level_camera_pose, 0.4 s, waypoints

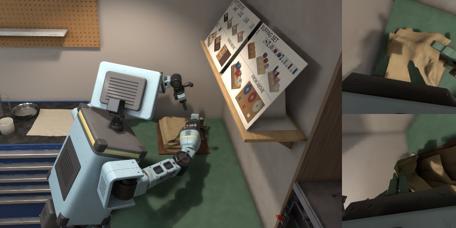R 220 1094 1580, 25 32 91, 6 94 -35, 4. L 134 1055 1668, 31 94 13, 17 8 -98, 50. Base. Camera 1241, 2 56 83, 100 -4 0
R555773645525532591506594465004 L534764667531594513517508402050 B500500500

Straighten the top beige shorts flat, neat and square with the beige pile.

R555775645525534590503593464000 L539772670536592517519511402050
